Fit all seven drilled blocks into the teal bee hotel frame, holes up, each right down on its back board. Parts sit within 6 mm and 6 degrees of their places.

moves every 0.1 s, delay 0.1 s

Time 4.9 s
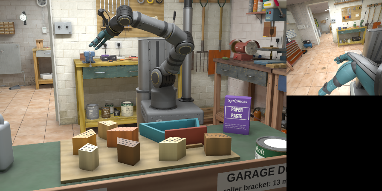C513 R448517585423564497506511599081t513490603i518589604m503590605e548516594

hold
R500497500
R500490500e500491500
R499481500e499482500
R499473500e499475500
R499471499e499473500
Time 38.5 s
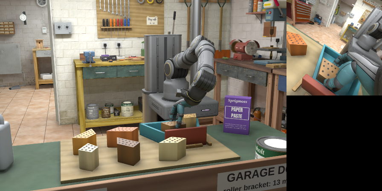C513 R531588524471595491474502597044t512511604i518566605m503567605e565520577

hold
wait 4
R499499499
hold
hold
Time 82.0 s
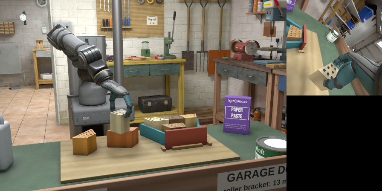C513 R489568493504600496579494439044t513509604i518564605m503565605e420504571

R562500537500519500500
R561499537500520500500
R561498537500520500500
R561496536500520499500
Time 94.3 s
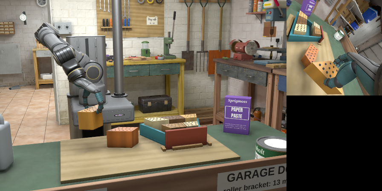C513 R462568511502600499582498443044t513512605i518567605m503568606e400501590

R566498525500521500500
R567500525500521500500
R566501525500521500500
R563501523500520500500
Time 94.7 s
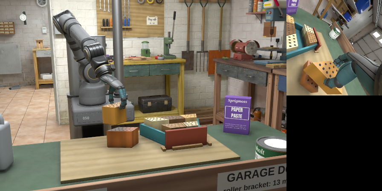C513 R483567519501600499567499426044t513512605i518567605m503568606e423488596

R559500522500519500500e562487519
R558498521500519499500e543495508
R560497521500519499500e529501494
R561497521499520499500e523505483
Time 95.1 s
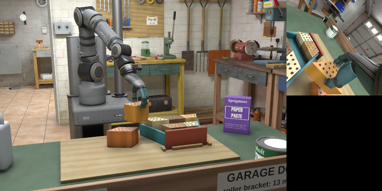C513 R503568527500600500550500413044t513512605i518567605m503568606e440485599

R561498521499520499500e523509474
R554500519498518499500
R543503515498514499500
R529506511499509499500
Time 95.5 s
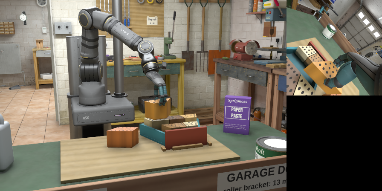C513 R521568533500600498531499405044t513512605i518567605m503568606e447488591

R516508506
R508507503500502500500
R502506501500501500500
hold
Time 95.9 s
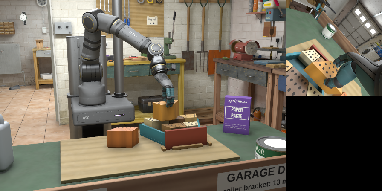C513 R525570534500600498527498404044t513512605i518567605m503568606e450490587

hold
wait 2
R500500500500500501500
R500502501500500502500
R500504501500499503500
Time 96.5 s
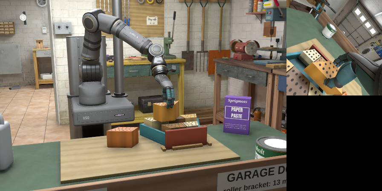C513 R525571534500600498527498404044t513512605i518567605m503568606e450490587

R499505501
R499506500
R499507500
R499507500
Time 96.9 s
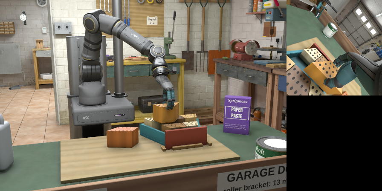C513 R525573535498600498527499404044t513512605i518567605m503568606e451491586

R499507500
R499506500
R499507499
R499507499
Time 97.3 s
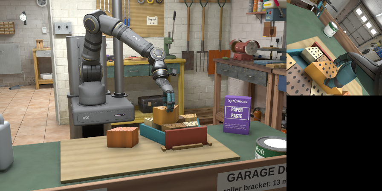C513 R525575535497600498527499404044t513512605i518567605m503568606e452492585

R499507499
R500507500
R500507500
R500507500
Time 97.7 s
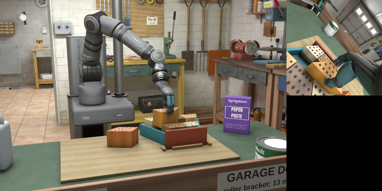C513 R525578535497600498527499404044t513512605i518567605m503568606e453492584

R499506500
R499506500
R499506499
R499507499
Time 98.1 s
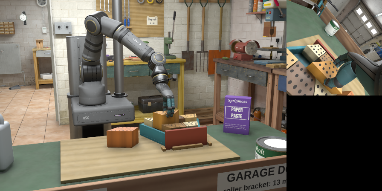C513 R525580535497600498528499404044t513512605i518567605m503568606e453493583

R499507499
R499507500
R499507500
R499507500
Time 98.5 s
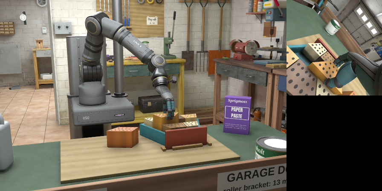C513 R525583535497600498528499404044t513512605i518567605m503568606e454494582

R499507499
R499507499
R498507499
R498506500
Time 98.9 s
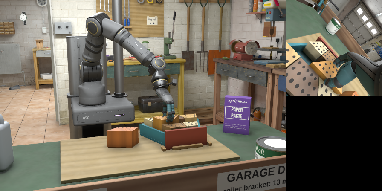C513 R525586535497600498527499404044t513512605i518567605m503568606e455495581

hold
R499499500
hold
hold
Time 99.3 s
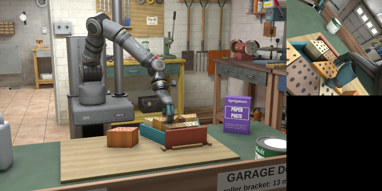C513 R525586535497600498527499404044t513512605i518567605m503568606e455495581

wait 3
Rt502519497i499487498
Rt501509499i500494499m500496499
Rt500499500i500501500m500501500
hold
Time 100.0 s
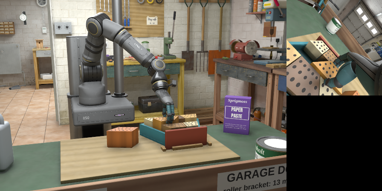C513 R525586535497600498528499404045t513511605i518568605m503568606e455495581

Rt500499500i500502500m500502500
Rt500499500i500502500m500502500
R499499499t500496500i500504500m500504500
Rt500491500i500509500m500509500
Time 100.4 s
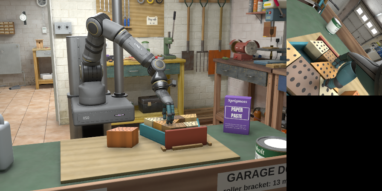C513 R525586535497600498527499404049t513509605i518570605m503570606e455495581

Rt500490500i500509500m500509500
hold
hold
Rt500499500
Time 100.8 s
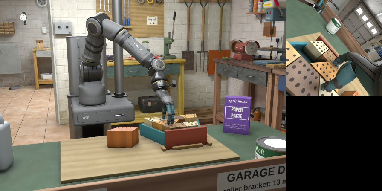C513 R525586535497600498527499404068t513499605i518580605m503580606e455495581

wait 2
R499497500
R498490499500501500500
R495481498
R482479494500504499500
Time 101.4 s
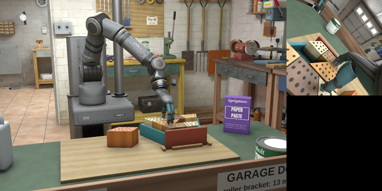C513 R524584534497600498527499404068t513499605i518580605m503580606e454494582

R466482488500508499500
R450490483500512499500
R441495479500514499500
R436499478500515499500
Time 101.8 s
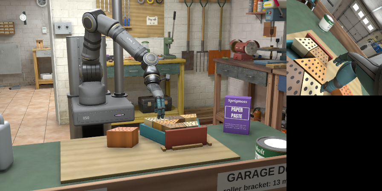C513 R511579530499600498516498401068t513499605i518580605m503580606e448489589

R435501478500516499500
R438503479500515499500
R443504481500514499500
R455508485500511499500
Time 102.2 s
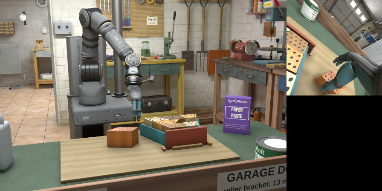C513 R491580523500600498499498400068t513499605i518580605m503580606e444486595

R469513489500508500500
R483514493
R492513497
R496510499
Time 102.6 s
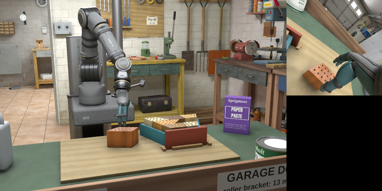C513 R483584521500600498492498400068t513499605i518580605m503580606e443487593

R499507500
R499504499
hold
hold
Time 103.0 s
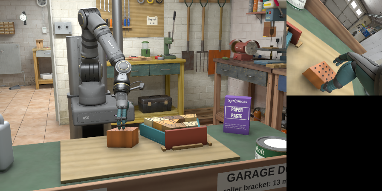C513 R483586521500600498492498400068t513499605i518580605m503580606e444487592

hold
R500504500t500503500i500497500m500497500
R500509500t500504500i500496500m500496500
R500513500t500504500i500496500m500496500
R500515500t500504500i500496500m500495500
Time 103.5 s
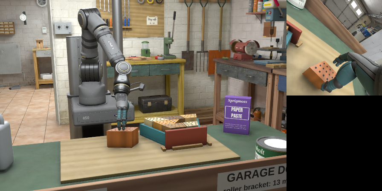C513 R483588521500600498492498400063t513502605i518577605m503577606e444488590

R500513500t500504500i500495500m500495500
R500509499t500504500m500495500e499504491
Rt500504500i500495500m500495500e498503494
Rt500504500i500495500m500495500
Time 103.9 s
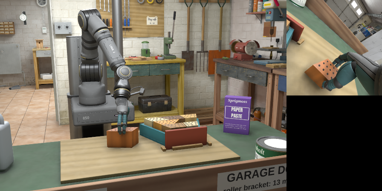C513 R483592521500600498492498400053t513506605i518572605m503571606e444489587

R500500500t500504500i500495500m500495500
Rt500504500i500495500m500494500
Rt499500500i500499500m500499500
Rt500508499i500496499m500498499
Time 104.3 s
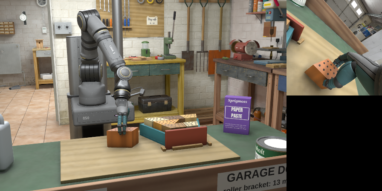C513 R483592521500600498492498400046t513508605i518567606m503567606e444489587

Rt500517498i500491499m500495498
Rt501522497i500488498m500493498
Rt501520497
Rt501522496i499486498m501491498
R499498499
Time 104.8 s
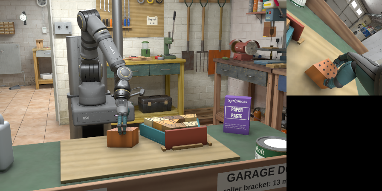C513 R483592521500600498492498400044t513511605i518566605m503567605e444489587

R499496499
R500488500
R500477500
R500462500
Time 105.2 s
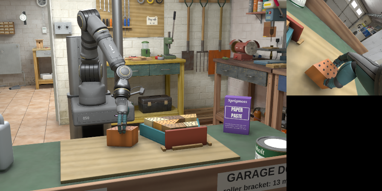C513 R483589521500600498492498400044t513511605i518566605m504567605e443488589

R501450500
R509444503499499500500
R522447507500497500500
R539462512500494500500
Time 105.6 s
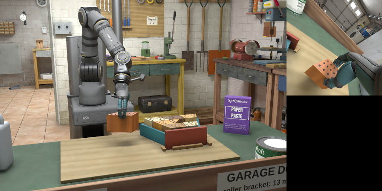C513 R486572521500600497493497400044t513511605i518566605m504567605e443485601

R553479516500491500500
R562492519500490500500
R565498520500489499500t502521496m500491498
R566499521500490499500
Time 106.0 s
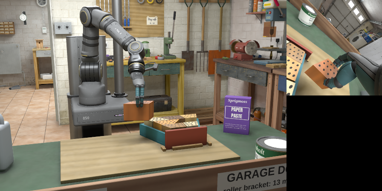C513 R504567527500600497504497400044t513511605i518566605m504567605e446486598

R566499521500489499500
R567499520500489500500e522516467
R566500520500489500500
R562500519500490500500
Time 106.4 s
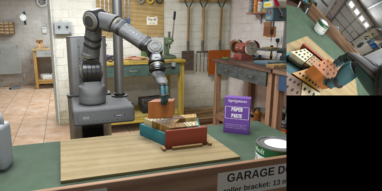C513 R526567533500600497516497401044t513510605i517566605m503566605e452490588

R557500518500491499500
R545502514500493499500
R533505510500495499500
R520507506
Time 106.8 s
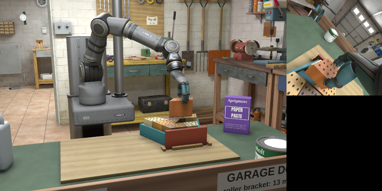C513 R543568539500600498524498403044t513510605i517566605m503566605e461496582

R510508503500498500500
R503507501
R500505500
hold
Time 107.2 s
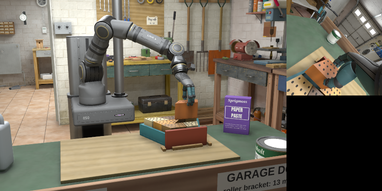C513 R546571539500600498526498403044t513510605i517566605m503566605e463498581

hold
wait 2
R499500500500499499500
R498501500501498499500
R499502499503498499500
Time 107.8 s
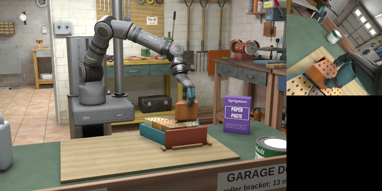C513 R546571539501600498526497404044t513510605i517566605m503566605e463498581

R501501496508499501500
R503500494512499503500
R503500493512500503500
R502503495
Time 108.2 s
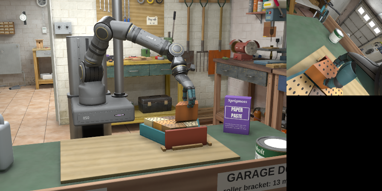C513 R546572539499600506528506404044t513510605i517566605m503566605e464501577

R500505498
R499504499
R499503499
R499503499498500499500
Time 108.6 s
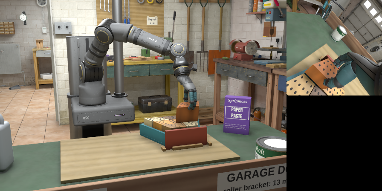C513 R547573538498599511528511405044t513510605i517566605m503566605e464502576

R499504501497499499500
R498505502496500499500
R497506503496500499500
R497506502496500499500
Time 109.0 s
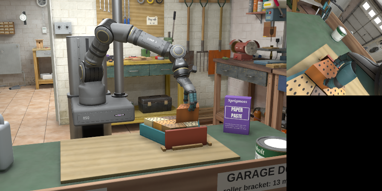C513 R546575538499600508528508404044t513510605i517566605m503566605e464501577

R497506503496500498500
R498505502495500498500
R497506502495500499500
R497506502495500499500
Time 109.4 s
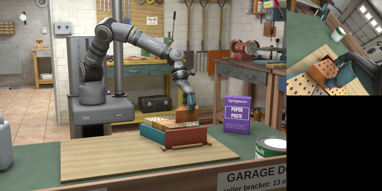C513 R546577539501600503528502404044t513510605i517566605m503566605e464500579

R497506502496500499500
R498506502e500501499
R498506501
R499507500
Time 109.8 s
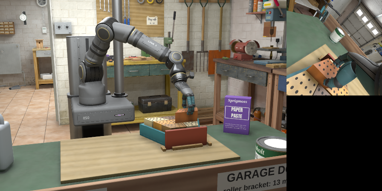C513 R545580540501600499528498404044t513510605i517566605m503566605e465500579

R499507500
R499507500
R499507499
R499506499
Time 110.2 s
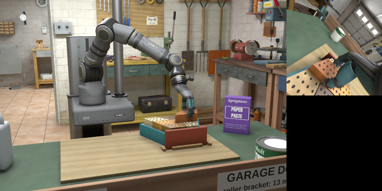C513 R545582540501600499528498404044t513510605i517566605m503566605e465501578

R499506499
R499506500
R499507500
R499507500t500521496i500486497
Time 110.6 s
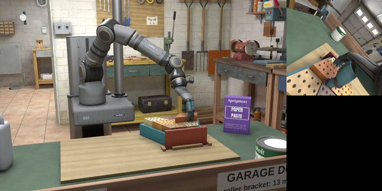C513 R545585540501600499528498404044t513510605i517566605m503566605e466502578

R499505500
hold
hold
R499500499i500487498m500492499
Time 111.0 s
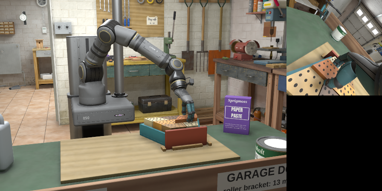C513 R545586540502600499528498404044t513510604i518566605m503566605e467502577

Rt500510499i500494499m500496499
Rt500499500i499500500m500500499
Ri500501500m500501500
Rt500499500i500501500m500502500
Rt500498500i500502500m500502500
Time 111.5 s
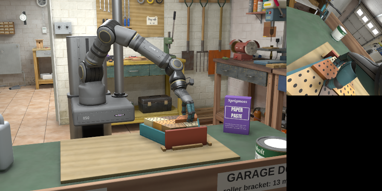C513 R545586540501600499528498404047t513508604i518568605m503568605e467502577

Rt500496500i500503500m500503500
Rt500490500i500509500m500509500
Rt500484499i500513500m500513500
Rt500480497i500516500m500516500
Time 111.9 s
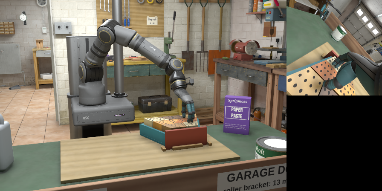C513 R545586540501600499528498404059t513503605i518574605m503574605e467502577

Rt500485497i500512499m500514500
Rt500495499i500506499m500511499
Ri500503499m500505499
Rt500503501m500501500
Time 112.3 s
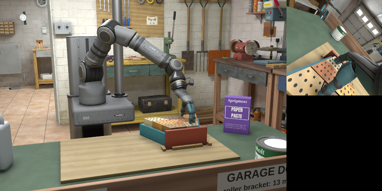C513 R545587540501600499528498404081t513487602i518588605m503591605e467502577

Rm500499501
Rm500498500
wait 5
R499498500
R499497500
R499490500
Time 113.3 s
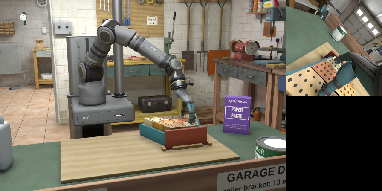C513 R545586540502600499528498404081t513489603i518589604m503589605e467502578

R499480500
R495467502
R489457506
R483458510
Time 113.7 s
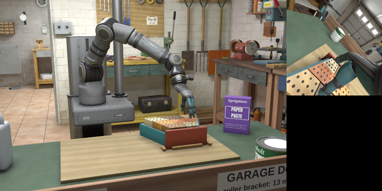C513 R544578540502600499528498404081t513489603i518589604m503589605e463498580

R480466513
R482477511
R485486509
R490492506
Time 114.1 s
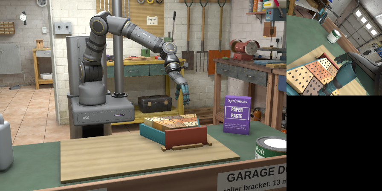C513 R539568544502600498528498404081t513489603i518589604m503589605e457492587

R493495504
hold
hold
hold
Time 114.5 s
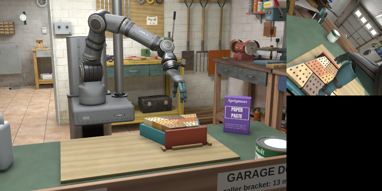C513 R537567545502600498528498404081t513489603i518589604m503589605e456491588

R499499499
hold
hold
hold
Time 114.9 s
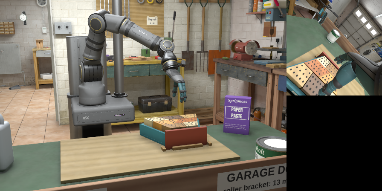C513 R537567545502600499528498404081t513489603i518589604m503589605e456491588

hold
hold
hold
hold
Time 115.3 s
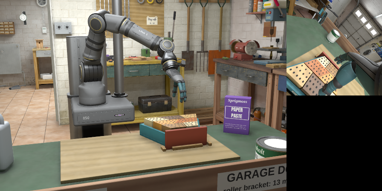C513 R537567545502600499528498404081t513489603i518589604m503589605e456491588

done
